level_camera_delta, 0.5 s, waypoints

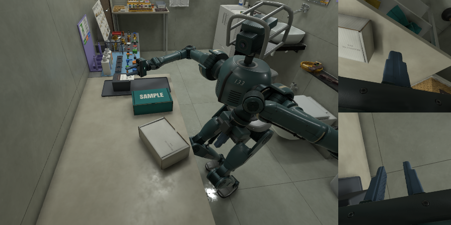R -239 559 1044, -77 -1 -63, 0 -100 2, 30. L 198 545 466, -36 93 -4, 42 13 -90, 0. Base. Camera 1525, 1 65 76, 100 -2 0

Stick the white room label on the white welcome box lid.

R501500500 L500500499500500500501 B481518374
